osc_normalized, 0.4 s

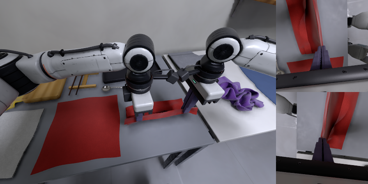R 399 -190 89, 0 1 -100, 98 19 0, 2. L 363 -3 89, 0 0 -100, -98 -19 0, 2. Base. Head 0 48. Camera 149 0 468, 67 0 -74, 0 -100 0

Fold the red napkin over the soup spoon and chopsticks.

[0.230, 0.044, 0.088, 0.000, 0.000, 0.000, 0.95, 0.231, 0.043, 0.084, 0.000, 0.000, 0.000, 0.95, 0.000, 0.000, 0.000, 0.000, 0.000]
